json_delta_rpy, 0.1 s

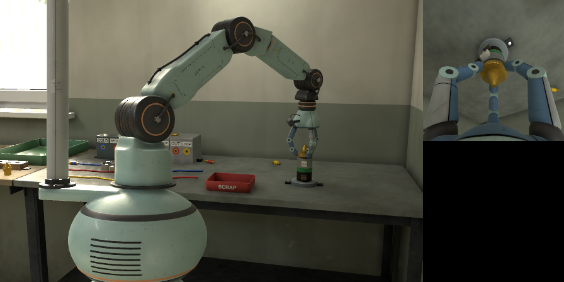R 442 -424 114, 1 0 -100, 93 37 1, 41, tips 0 -28 145, 25 14 146, -25 15 146. Base. Camera -1098 -354 422, 97 16 -17, 17 -99 0

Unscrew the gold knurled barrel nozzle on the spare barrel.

{"arm": {"rotation": {"roll": -0.4, "pitch": -0.3, "yaw": 11.6}, "grip": 0.18}}
